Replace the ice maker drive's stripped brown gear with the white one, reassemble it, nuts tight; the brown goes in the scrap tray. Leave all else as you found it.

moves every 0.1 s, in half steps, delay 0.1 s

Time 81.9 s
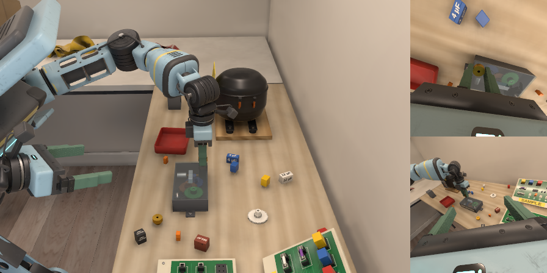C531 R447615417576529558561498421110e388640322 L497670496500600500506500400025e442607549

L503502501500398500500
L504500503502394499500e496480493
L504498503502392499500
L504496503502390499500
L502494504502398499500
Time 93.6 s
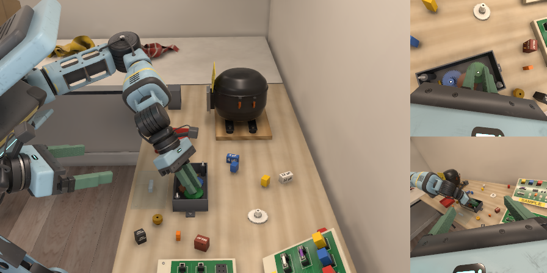C531 R447615417576530558561498421110e388640322 L493674470550582472451500413016e441611556

hold
hold
L500480500
L500458500
L502448504
L503448510500498500500
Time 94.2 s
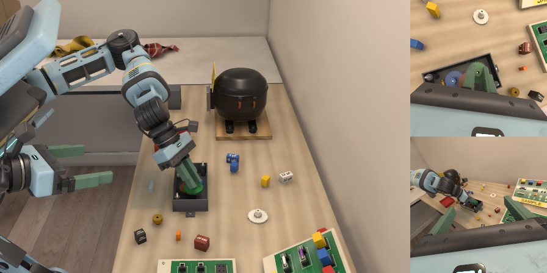C531 R447615417576530558561498421110e388640322 L493670470550582472451500413016e440609556

L505452524500494500500e483474515
L511462544503490501500
L515478571501486502500
L520490593500480500500
L522500605500478500500e464512556
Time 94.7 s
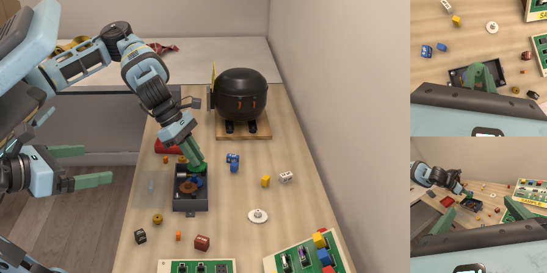C531 R447615417576529558561498421110e388640322 L496659482552582477459500409016e435605562

L522502605500476500500e462510553
L524502605502476499500e464512548
L522510601502478499500e465514542
L518540580500482500500
L511568553500488500500
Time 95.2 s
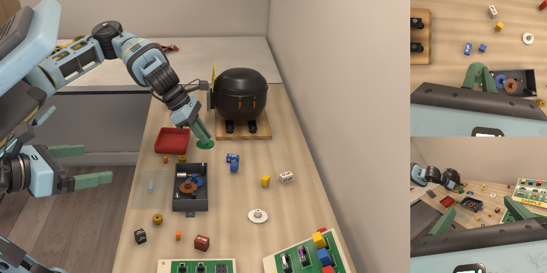C531 R447615417576529558561498421110e388640322 L501660508555582487478500403016e425608576

L506578526
L501570506499498498500
L499552498
L499534498500500500500
L500516500
